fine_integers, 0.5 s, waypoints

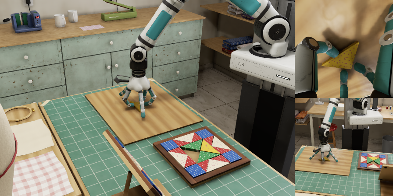R 465 -362 18, 0 0 -100, -97 26 0, 47, tips 0 -31 132, 113 -37 129, 18 25 133, -18 26 133, -113 -37 129. Base. Camera 1314 585 727, -61 -64 -47, -73 69 1
46475,-36158,1803,19141,-24890,-45,4678,0,-3138,13246,11266,-3658,12938,1826,2533,13277,-1841,2564,13254,-11252,-3685,12912,0,0,0

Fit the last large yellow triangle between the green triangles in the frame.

46477,-36143,1578,19143,-24892,-40,3761,0,-2738,13246,11264,-3639,12907,1576,2183,13277,-1591,2214,13254,-11257,-3693,12904,13,-3,-1
